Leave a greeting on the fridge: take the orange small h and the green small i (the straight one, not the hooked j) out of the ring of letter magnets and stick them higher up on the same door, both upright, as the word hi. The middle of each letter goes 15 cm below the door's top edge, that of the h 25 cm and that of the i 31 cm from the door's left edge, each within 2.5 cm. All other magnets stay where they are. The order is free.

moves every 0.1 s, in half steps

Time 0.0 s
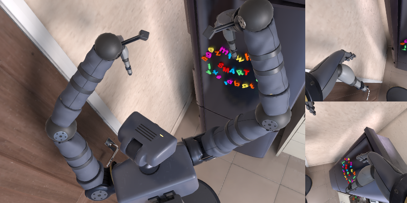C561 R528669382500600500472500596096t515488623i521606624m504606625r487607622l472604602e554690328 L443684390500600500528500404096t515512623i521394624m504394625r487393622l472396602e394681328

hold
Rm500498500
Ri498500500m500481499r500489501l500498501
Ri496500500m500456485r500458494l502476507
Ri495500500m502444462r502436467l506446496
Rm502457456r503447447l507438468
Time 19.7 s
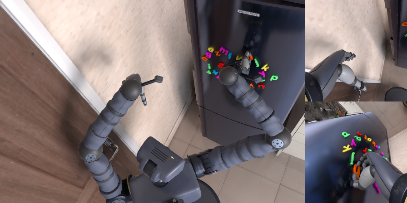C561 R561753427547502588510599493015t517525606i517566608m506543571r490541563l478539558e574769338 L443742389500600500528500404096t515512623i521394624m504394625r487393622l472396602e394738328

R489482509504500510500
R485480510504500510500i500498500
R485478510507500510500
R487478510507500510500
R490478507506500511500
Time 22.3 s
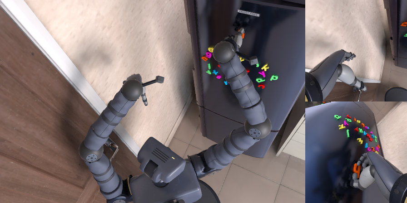C561 R551720432549502587486599505015t517525606i517567608m506543571r490541563l478539557e552748344 L444742389500600500528500404096t515512623i521394624m504394625r487393622l472396602e394738328

R485468513e478490523
R487478510e482494519
R492488509e489496511
hold
Rt499501500
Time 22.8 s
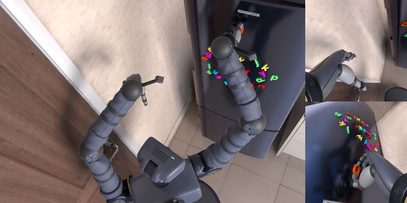C561 R549715433549502587486599506015t518525606i517566608m506543571r490541563l478539557e549746347 L444742389500600500528500404096t515512623i521394624m504394625r487393622l472396602e394738328

hold
R501502504
R503502503499500499500
R501502504497500494500
R499502507496500490500 L499500501
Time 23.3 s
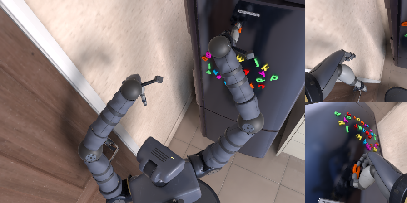C561 R548715434549502587488599505014t517525606i517566608m506543571r490541563l478539557e548746348 L444742389500600500528500404096t515512623i521394624m504394625r487393622l472396602e394738328

R499502507496502490500
R500500506496502493500 L500500503
R501500504497500497500i500499500
hold
Rt500499500i500501500
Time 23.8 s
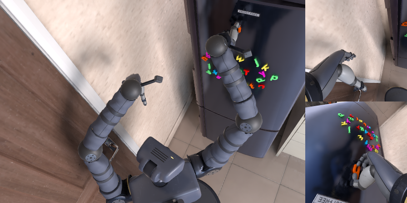C561 R547714434550501587493600502014t517525606i517566608m506543571r490541563l478539557e546745348 L443742389500600500528500404096t515512623i521394624m504394625r487393622l472396602e394738328

Rt500497500i500502500
Rt500496500i500504500
Rt499495500i499505500
Rt499494501i499508500m500500501r500500501l500500501
Rm500500502r500500502
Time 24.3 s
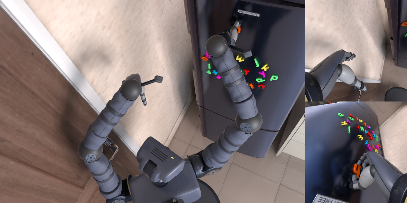C561 R547714434550501587493600502023t516520606i517572607m506543572r490541564l478539558e546745348 L443742389500600500528500404096t515512623i521394624m504394625r487393622l472396602e394738328

R503502503t499496501i499506501m500500503l501500502
Ri499502500
Rt500499500i500501500r500500501
Rt500501500i500499500m500500499
Ri500498500r500500499l500500499
Rt500502500m500500498r500500498l500500498
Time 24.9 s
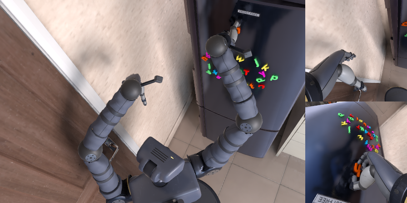C561 R547714434550501587493600503025t516519606i516575607m506543573r490541566l479539559e546745348 L443742389500600500528500404096t515512623i521394624m504394625r487393622l472396602e394738328

hold
hold
R503506503m500500499
R503508503
R503508503
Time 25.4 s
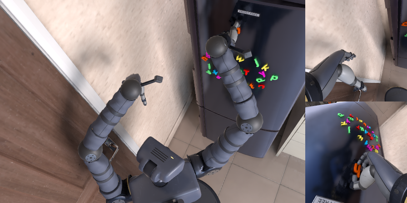C561 R547715434550501587493600502023t516520606i517573607m506543571r490541564l479539558e547746348 L443742389500600500528500404096t515512623i521394624m504394625r487393622l472396602e394738328

R503508503
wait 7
Rt501501500i500499500r500500499
Rm500500499l500501499
Rr500500498
Rt500502500i500499500m500500498
R503502503l500500499
Ri500499500
Ri500499500
hold
Ri500499500
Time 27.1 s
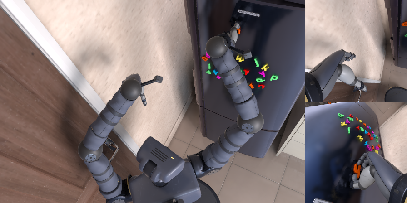C561 R548716434550501587493600502020t516522606i517571607m506543569r491540562l479540556e548746348 L443742389500600500528500404096t515512623i521394624m504394625r487393622l472396602e394738328

Rt501501500
hold
Ri500499500
Rm500500501
hold
Rt500501500
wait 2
R501502501i500499500
R500502500
R500500500
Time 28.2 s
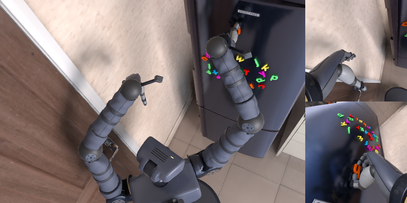C561 R548716434550501587493600502017t517524606i517570607m506543570r491540562l479540556e548746347 L443742390500600500528500404096t515512623i521394624m504394625r487393622l472396602e394738328

Rt500501501
hold
hold
Ri500499501
hold
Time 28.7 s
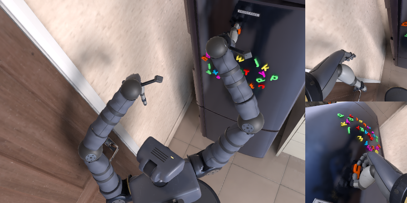C561 R548716434550501587493600502016t517525606i517569607m506543570r491540562l479540556e548746347 L443742389500600500528500404096t515512623i521394624m504394625r487393622l472396602e394738328

hold
Rt500501500i500499500
hold
R500500500t500502499i500498499m500500499
hold
Rm500500498r499501499l500500499
Rt500502500i500498500
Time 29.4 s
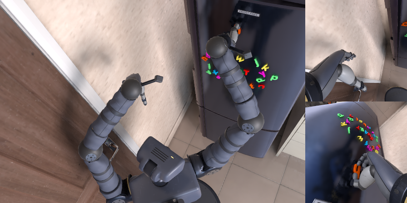C561 R548716434550502587493600502014t517526606i517568607m506544569r490541561l478540556e548746347 L443742390500600500528500404096t515512623i521394624m504394625r487393622l472396602e394738328

hold
Rr500500499
hold
Rt501502499
hold
hold
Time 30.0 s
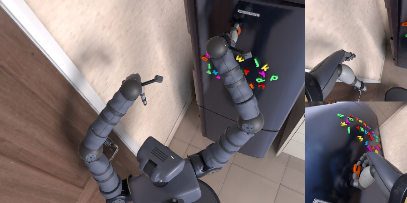C561 R548716434550502587493600502014t517527606i517568607m506543568r490541560l478540555e548746347 L443742390500600500528500404096t515512623i521394624m504394625r487393622l472396602e394738328

hold
hold
Rt500501500m500500501r500500501
Rl501500501
Rr500500502
Rm500500501
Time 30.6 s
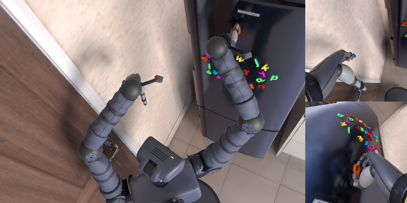C561 R548716434550502587493600502014t517527606i517568607m506543569r490541562l479540556e548746347 L443742390500600500528500404096t515512623i521394624m504394625r487393622l472396602e394738328

Rm500500501l500500501
Ri500499500m500500502
Rr500500501
hold
R499500499
R497500497l501500501
hold
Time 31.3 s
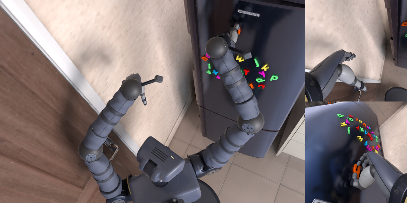C561 R547716434550502587493600502014t517527606i517568608m506543571r490541563l479540557e548746347 L443742390500600500528500404096t515512623i521394624m504394625r487393622l472396602e394738328

hold
hold
R500500497
hold
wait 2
R496498496
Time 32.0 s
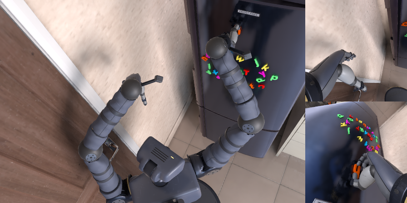C561 R547716434550502587493600502014t517527606i517568608m506543571r490541563l479540557e548746347 L443742390500600500528500404096t515512623i521394624m504394625r487393622l472396602e394738328

R493498490t499500500
R490498482
R488498478
R488498478m500500501
R490498482
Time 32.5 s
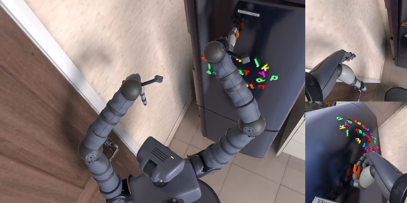C561 R545716429550501587493600502014t517526606i517568608m506543571r490541563l479540557e549746344 L443742390500600500528500404096t515512623i521394624m504394625r487393622l472396602e394738328

R493496487
R497496494
R500498500
R504498504
R509498511
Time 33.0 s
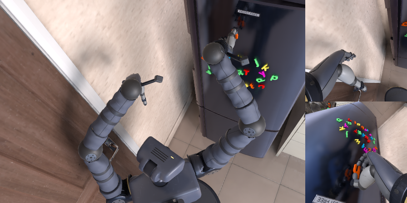C561 R544715428550502587493600502014t516526606i517568608m506543572r490541563l479540557e548746344 L443742390500600500528500404096t515512623i521394624m504394625r487393622l472396602e394738328

R510500515
R509500517
R507500515r500499501
R509500514
R507500513
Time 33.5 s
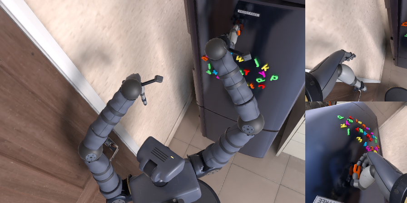C561 R547715432550502587493600502014t516526606i517568608m506543572r490540564l479540558e548746346 L443742390500600500528500404096t515512623i521394624m504394625r487393622l472396602e394738328

R507500513
R506500511
R504500507
hold
hold
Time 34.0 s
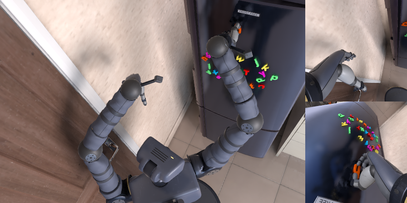C561 R548715434550501587493600502014t517526606i517568607m506543572r490540564l479540558e547746348 L443742389500600500528500404096t515512623i521394624m504394625r487393622l472396602e394738328

Rt501501500
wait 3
Rt499500500i500499500
Rt500498500i500502500
Rt499497500i499503500
Rt499496500i499504500
hold
Ri500503500
Rt500498500
Ri500502501
Rt500499501
